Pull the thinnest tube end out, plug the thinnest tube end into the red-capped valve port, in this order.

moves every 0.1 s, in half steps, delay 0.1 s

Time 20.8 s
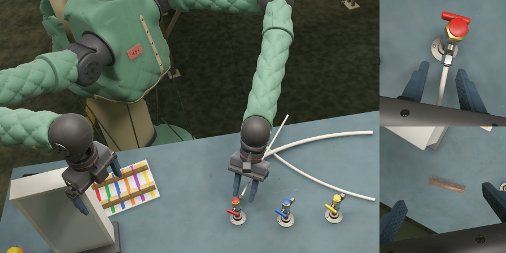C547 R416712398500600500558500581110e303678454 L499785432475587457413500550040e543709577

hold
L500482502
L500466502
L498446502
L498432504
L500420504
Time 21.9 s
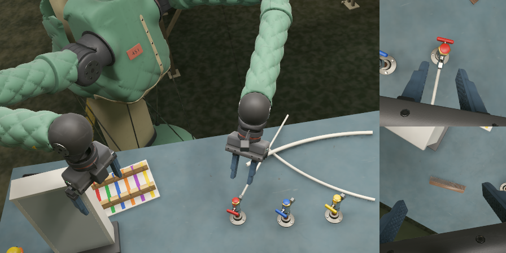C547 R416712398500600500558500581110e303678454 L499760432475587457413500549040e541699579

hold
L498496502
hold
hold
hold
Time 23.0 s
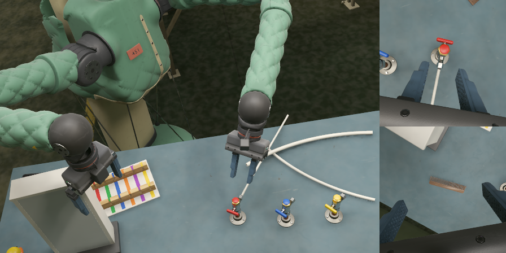C547 R416712398500600500558500581110e303678454 L499760432475587457413500550040e541698580

done
